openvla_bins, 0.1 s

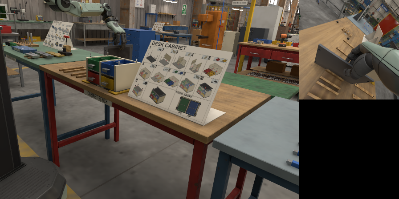R -209 -361 1551, -6 94 34, 77 27 -58, 24, tips 19 35 148, 31 78 150, 8 77 150, -13 48 80. Base. Camera 1233, 6 -94 -34

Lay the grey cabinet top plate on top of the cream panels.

128 128 128 128 128 128 38 128 129 128 128 127 128 128 127 128 128 128 128 128 128 128
